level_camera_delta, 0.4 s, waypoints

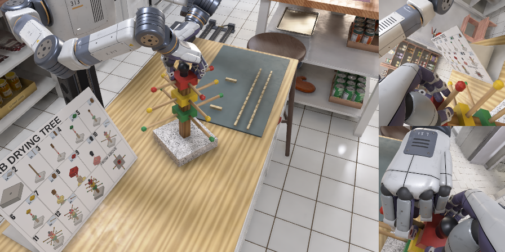R -14 584 812, -5 99 12, 89 -1 45, 55, tips 17 10 124, 21 79 126, 3 81 125, -13 83 121, -27 76 109. L -39 595 855, 0 88 -48, 84 26 48, 16, tips 16 -31 124, 25 -63 126, 6 -62 125, -10 -42 58, -22 -41 52. Base. Camera 882, 0 70 71, 100 -1 0

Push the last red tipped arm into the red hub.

R499500501500482500485t499517498i500489499m501494499r501498500l500500500 L495472525500500500505t499505500i499496499m500495500r500501507l500501504 B500500500
